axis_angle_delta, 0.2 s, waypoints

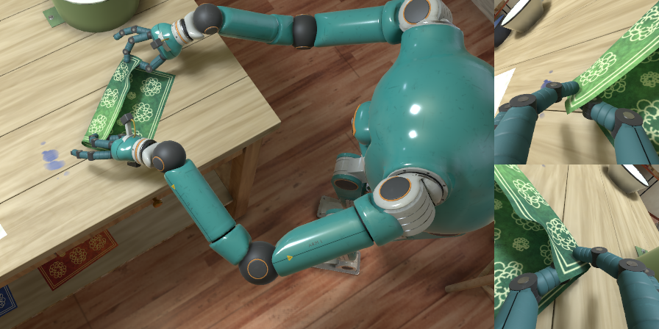R 764 -46 914, 77 37 -52, 63 -58 52, 21, tips 0 -3 142, 12 4 141, -12 66 146. L 772 186 909, 83 -21 -52, -50 -68 -53, 22, tips 0 3 142, 12 -5 144, -12 -66 146. Camera 390 662 2124, 2 -38 -92, -97 -22 7

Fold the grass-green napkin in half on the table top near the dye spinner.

right position: -2.5 -0.1 -0.5; rotation: 0.22 0.97 0.08 1.5; gripper: 0.6; thumb: 0.0 0.4 -0.2; index: 0.0 -1.0 -0.6; middle: 0.0 0.0 0.0
left position: -2.5 0.0 -0.5; rotation: 0.30 0.95 -0.07 1.6; gripper: 1.8; thumb: 0.0 -0.1 -0.1; index: 0.0 0.4 -0.1; middle: 0.0 0.1 0.1
